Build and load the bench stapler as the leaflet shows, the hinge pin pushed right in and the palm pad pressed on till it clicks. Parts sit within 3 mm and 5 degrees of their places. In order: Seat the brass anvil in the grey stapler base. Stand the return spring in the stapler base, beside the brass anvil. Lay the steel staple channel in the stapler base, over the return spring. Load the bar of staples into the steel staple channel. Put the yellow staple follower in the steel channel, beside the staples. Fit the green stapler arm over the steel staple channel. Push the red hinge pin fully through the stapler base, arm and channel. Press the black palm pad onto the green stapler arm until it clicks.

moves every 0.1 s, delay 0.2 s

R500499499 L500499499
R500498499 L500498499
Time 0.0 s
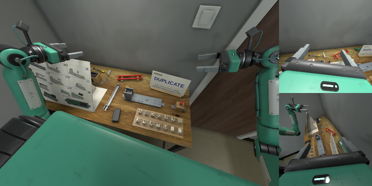C553 R565568346415537536543512589110e631610260 L415563370544533584586510451110e379628283

R500495498e500496500 L500494498e500495501
R501490498e500491500 L500490498e500491500
R501486498e499487500 L501486498e500487500
R500482499e499483500 L501482499e500483500
R500479499e499479501 L500478499e500479501
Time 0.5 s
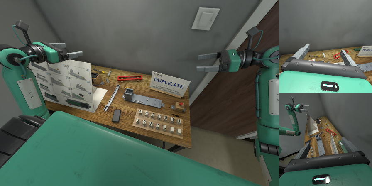C553 R566568346415537536543512589110e631610260 L415563370544533584586510451110e379628283

R500475499e500477502 L500475499e498476502
R500473498e500476503 L500473498e497475504
R500475498e500477502 L500474498e498476503
R501478499e500479501 L500478499e500479501
R501480499e500480500 L501480499e500480500
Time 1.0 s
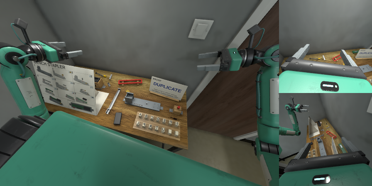C553 R565566346415537536543512589110e631609261 L415561370544533584586510451110e378627285

R500479499e499480501 L501479499e500480500
R500480498e499480500 L500479498e501480500
R500479498e499479500 L500478498e501479500
R501478499e500479501 L501478498e500479500
R501478499e500479501 L501479499e500479500
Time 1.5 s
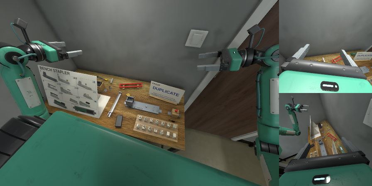C553 R565566346415537536543512589110e631610261 L415562370544533584586510451110e378628284

R500478499e500479501 L500478499e500479501
R500479498e499480500 L500478498e500479500
R500479498e499480500 L500479498e500479500
R500477498e500479501 L500477498e500478501
R500479499e500479501 L500478499e500479501
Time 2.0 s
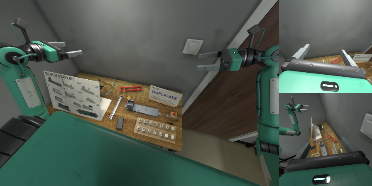C553 R565566346415537536543512589110e631610261 L415562370544533584586510451110e378628284

R501479499e499480501 L500478499e500479500
R501479498e499480501 L501479499e500479500
R500478498e500479501 L501479498e500479500
R500479498e500480500 L500479498e500480500
R501478499e500479501 L500478498e500479501
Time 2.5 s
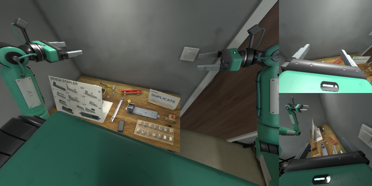C553 R565566346415537536543512589110e631609261 L415562370544533584586510451110e378627284

R501479499e499479501 L500478498e500479501
R500478498e499479501 L501478498e500479501
R500479498e499480501 L501478499e500479501
R500479498e499480500 L500479499e500480500
R500481499e499480500 L500481498e501481499
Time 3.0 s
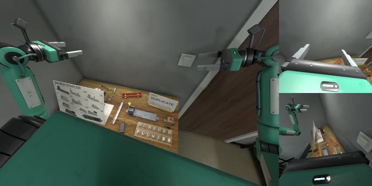C553 R565566346415537536543512589110e631610261 L415562370544533584586510451110e378628284

R501484499e499482498 L500484498e503484497
R501488498e499486498 L500487498e503487497
R501492498e499492500 L500491498e501492499
Re499497501
R500498499
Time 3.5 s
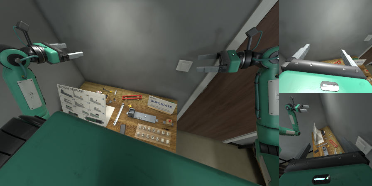C553 R565568346415537536543512589110e631611260 L415564370544533584586510451110e379629283

hold
hold
hold
L513508498498502502500
L527520497495505503500
L535528497493507504500
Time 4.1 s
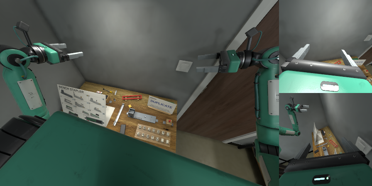C553 R565568346415537536543512589110e631610260 L415564370544533584586510451110e379628283

L540531496493507505500
L542533496492507506500
L541533495492508505500
L538530495493508505500
L533526496493507504500
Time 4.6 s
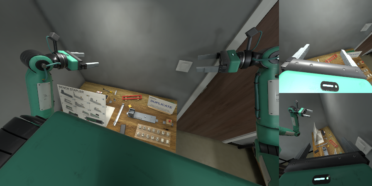C553 R565568346415537536543512589110e631610260 L436581369550548572578511439110e379629282

L520515497
L506504498499501501500
hold
hold
hold
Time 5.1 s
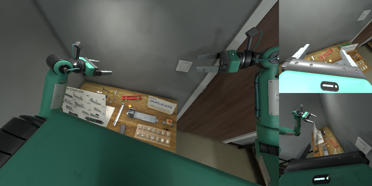C553 R565568346415537536543512589110e631610260 L448590368553556564573509432110e379628283

hold
L500498498
hold
L500498498
hold
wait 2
